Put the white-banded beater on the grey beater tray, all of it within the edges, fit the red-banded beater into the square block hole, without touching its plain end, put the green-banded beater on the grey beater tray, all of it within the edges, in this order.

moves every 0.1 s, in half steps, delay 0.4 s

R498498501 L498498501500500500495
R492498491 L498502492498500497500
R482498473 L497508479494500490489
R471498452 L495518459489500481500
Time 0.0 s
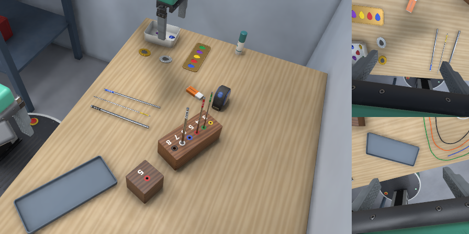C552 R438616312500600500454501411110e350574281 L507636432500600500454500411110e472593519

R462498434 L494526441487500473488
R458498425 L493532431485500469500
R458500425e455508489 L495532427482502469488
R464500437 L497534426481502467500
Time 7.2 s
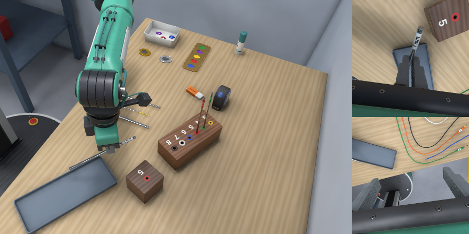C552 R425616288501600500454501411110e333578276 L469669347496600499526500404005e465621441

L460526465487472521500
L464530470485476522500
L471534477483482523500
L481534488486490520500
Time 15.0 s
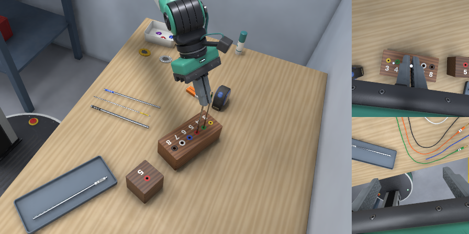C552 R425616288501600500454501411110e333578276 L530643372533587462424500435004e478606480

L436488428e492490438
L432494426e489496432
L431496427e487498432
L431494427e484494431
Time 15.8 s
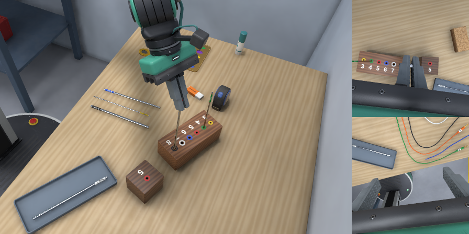C552 R425616288501600500454501411110e333578276 L509629349533587462424500434004e475598460

L488524491
L498516504
hold
hold
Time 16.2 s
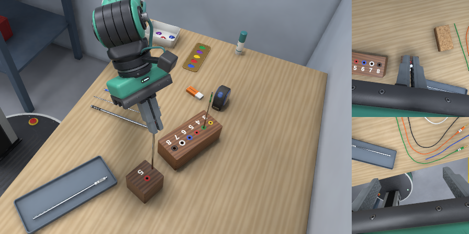C552 R425616288501600500454501411110e333578276 L497631335533587463424500435004e472599449

hold
L499498503
hold
hold
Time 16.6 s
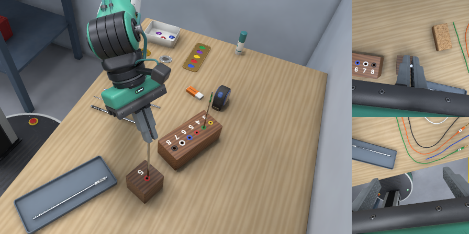C552 R425616288501600500454501411110e333578276 L497634335533587462424500435004e472601449

hold
hold
L499498503
L499502503
L498506504
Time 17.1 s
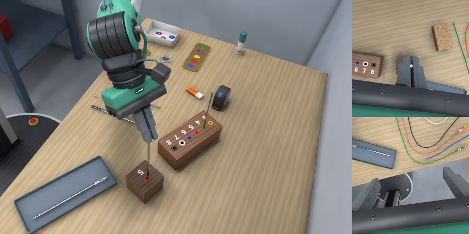C552 R425616288501600500454501411110e333578276 L497634335533587462424500435004e472601449

L495508503
L495510503
L498510504
L499508503
L501504502
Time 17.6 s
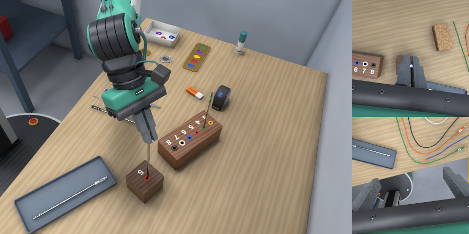C552 R425616288501600500454501411110e333578276 L497635335533587462424500435004e472601449

L501502502
L499504503
L499506503
L499506503
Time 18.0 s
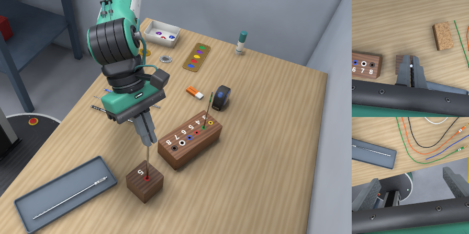C552 R425616288501600500454501411110e333578276 L497637335533587462424500435004e472603449

L500506504
L498508504e499502498
L498510504e499502498
L499508503e498504497
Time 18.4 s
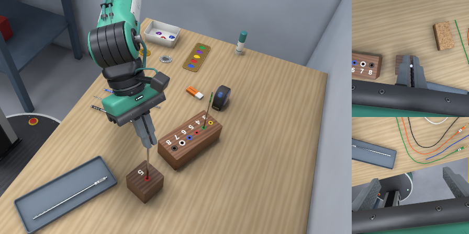C552 R425616288501600500454501411110e333578276 L497639335533587462424500435004e472603449

L499508503
L498510504
L498510504
L499510503
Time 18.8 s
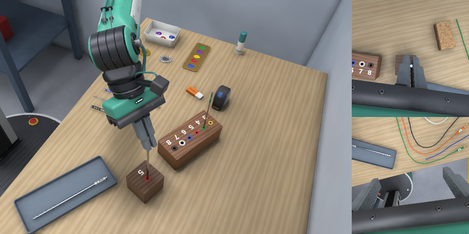C552 R425616288501600500454501411110e333578276 L497641335533587462424500435004e472604450

L499510503
L498510504
L498510504
L500508504
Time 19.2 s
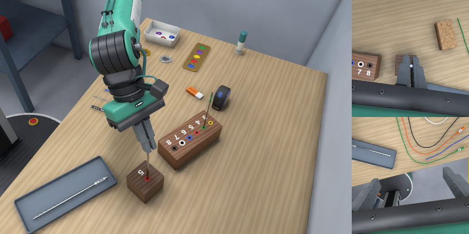C552 R425616288501600500454501411110e333578276 L497644335533587462424500435004e472605450

L500508504
L499508503
L499510503
L498510504
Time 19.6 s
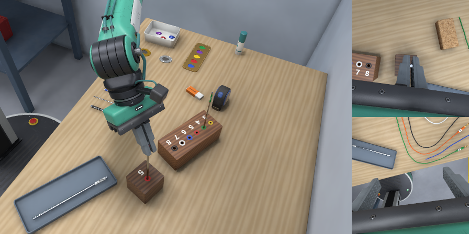C552 R425616288501600500454501411110e333578276 L497646335533587462424500435004e472607450

L498508504
L499506503
L499504503
L499506503
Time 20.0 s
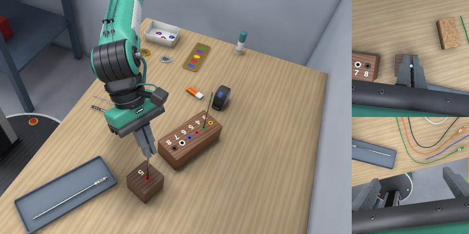C552 R425616288501600500454501411110e333578276 L497649335533587462424500435004e471608450

L499510503
L499514503
L499498503
hold
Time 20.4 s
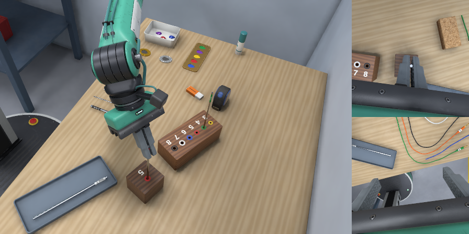C552 R425616288501600500454501411110e333578276 L497649335533586462424500435004e471609450

hold
hold
hold
hold
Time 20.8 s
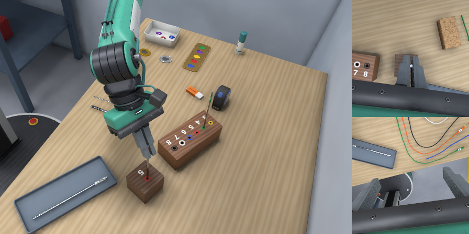C552 R425616288501600500454501411110e333578276 L497649335533587462424500435004e471609450

L499498503500500500513
hold
hold
hold
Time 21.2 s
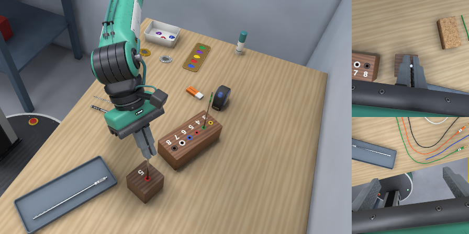C552 R425616288501600500454501411110e333578276 L497649335533587462424500435004e471609450

hold
hold
L493496511
L482494522
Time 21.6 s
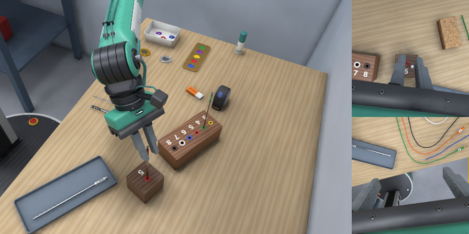C552 R425616288501600500454501411110e333578276 L497649335533587462424500435017e471609450

L472492539
L464490557497498499500
L480496571494494494500
L512508578489488488500e517514582
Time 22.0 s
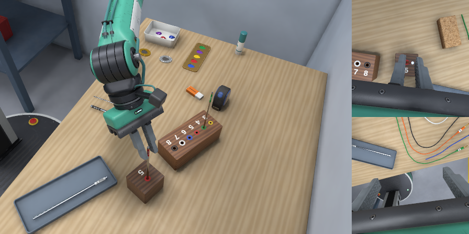C552 R425616288501600500454501411110e333578276 L495649337533587462424500435017e472609452

L541520580484484484500e513522587
L553526581480482481500e506532588
L556526579481480479500e501534582
L556526579481482479500e496534583
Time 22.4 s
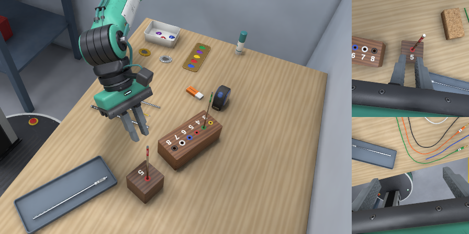C552 R425616288501600500454501411110e333578276 L492649350539583460428501431017e476611466

L558526578483482478503e492534576
L558526578484482477500e489532570
L556524574484482477500
L555522568485482478500
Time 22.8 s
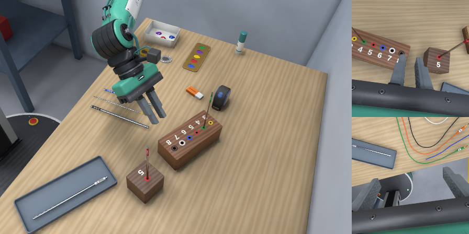C552 R425616288501600500454501411110e333578276 L504655366556570455438500422017e476617486

L547516549490486483500
L538506522495492491500
L524500502498498497500
hold
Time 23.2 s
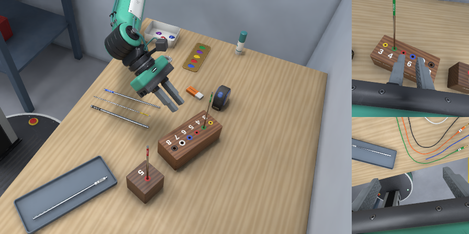C552 R425616288501600500454501411110e333578276 L517660382572554456448500414020e473625500

hold
hold
L499498503
L508498498
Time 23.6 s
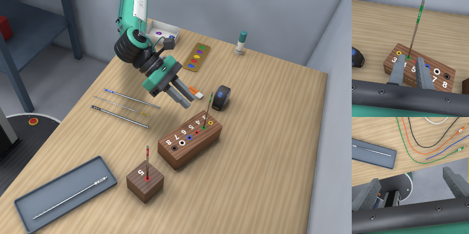C552 R425616288501600500454501411110e333578276 L523662384575550458451500413020e473626501

L521498488e505492481
L533496481
L540494477
L541496479500502500500
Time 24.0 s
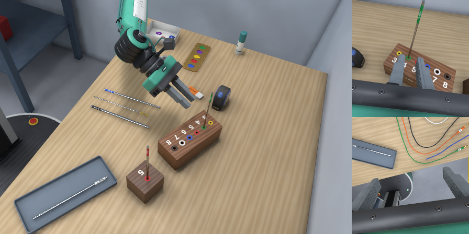C552 R425616288501600500454501411110e333578276 L523662384575550458451500413020e473626501

L534496483
L520498491
L507498496
hold
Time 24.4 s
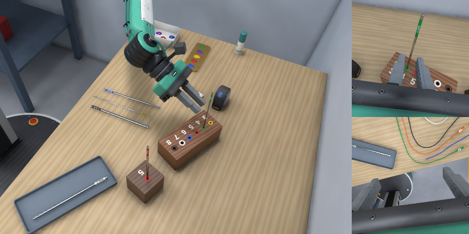C552 R425616288501600500454501411110e333578276 L531661379575550457451500413020e474625495

hold
L498498504497500499480
hold
L499498503500500500500
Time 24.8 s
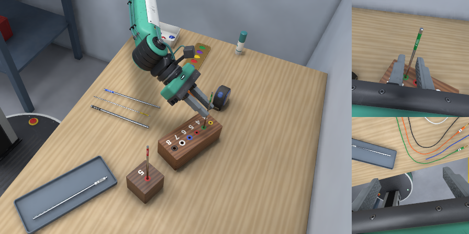C552 R425616288501600500454501411110e333578276 L534661377575550457450500413020e474625493

L498498501
hold
hold
hold
hold
